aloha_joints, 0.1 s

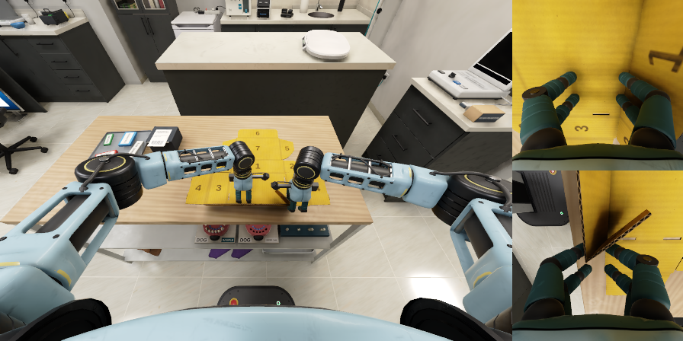R joints 68 43 -90 107 70 -81 67, 416 -139 56, 0 0 -100, 100 -1 0, 18, tips 19 -17 131, 19 17 131, -19 18 131, -19 -17 131. L joints 72 17 -97 77 75 -74 63, 480 44 17, 0 0 -100, -100 0 0, 57, tips 18 36 131, 19 -36 131, -19 -36 131, -19 37 131. Torso joints 749. Base. Head 0 52. Camera 124 -1 622, 62 0 -79, 0 -100 0
[1.250, 0.301, -1.701, 1.343, 1.317, -1.287, 1.095, 0.51, 0.018, 0.036, 0.131, 0.019, -0.036, 0.131, -0.019, -0.036, 0.131, -0.019, 0.037, 0.131, 1.184, 0.743, -1.568, 1.875, 1.222, -1.417, 1.165, 0.16, 0.019, -0.017, 0.131, 0.019, 0.017, 0.131, -0.019, 0.018, 0.131, -0.019, -0.017, 0.131, 0.749, 0.000, 0.000, 0.000, -0.002, 0.909]

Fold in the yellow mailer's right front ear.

[1.231, 0.291, -1.711, 1.318, 1.307, -1.266, 1.088, 0.49, 0.019, 0.036, 0.132, 0.019, -0.035, 0.132, -0.019, -0.035, 0.132, -0.019, 0.035, 0.132, 1.201, 0.643, -1.583, 1.835, 1.226, -1.427, 1.221, 0.02, 0.019, -0.009, 0.128, 0.019, 0.004, 0.127, -0.019, 0.005, 0.127, -0.019, -0.004, 0.126, 0.746, 0.000, 0.000, 0.000, -0.002, 0.909]
